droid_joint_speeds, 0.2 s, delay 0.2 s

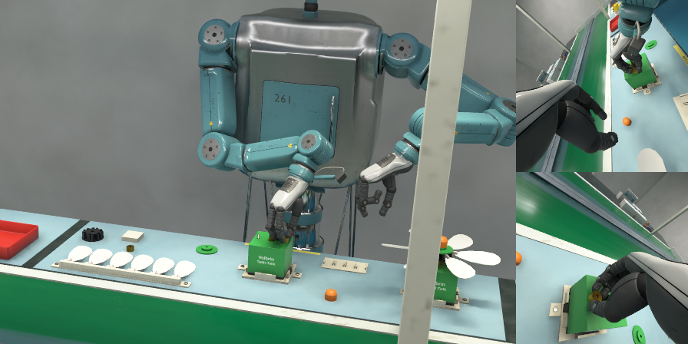R joints 31 -5 -68 96 -17 -115 92, 372 27 101, 0 0 -100, 84 -55 0, 12, tips 14 33 123, 24 61 125, 6 59 124. L joints 35 63 -38 119 80 -62 -21, 407 232 203, 1 0 -100, -47 88 0, 16, tips 15 -25 124, 16 -68 125, 7 -44 74. Torso joints 349. Base. Camera 2046 339 810, -93 -21 -31, -24 97 5

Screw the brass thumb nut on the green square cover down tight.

[0.27, 0.73, -0.20, 0.59, 0.75, 1.14, -1.23, 0.83, 0.000, -0.007, 0.001, 0.001, 0.005, 0.000, 0.000, 0.007, -0.001, -0.01, 0.01, 0.01, 0.00, 0.02, 0.01, -0.01, 0.84, 0.000, 0.000, 0.000, 0.000, 0.000, 0.000, 0.000, 0.000, 0.000, -0.002, 0.000, 0.000, 0.00]
